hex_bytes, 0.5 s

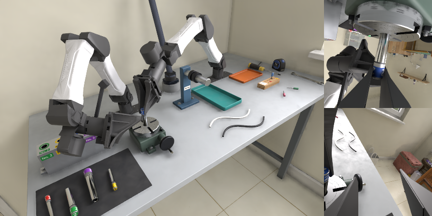R -105 333 469, 97 22 -6, 8 -58 -81, 75. L -100 365 554, -39 40 -83, 91 0 -42, 17. Camera 498, -5 54 84, 100 9 0

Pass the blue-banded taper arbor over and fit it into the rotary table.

80080080080080080001293B80E88B8247C07D0E69
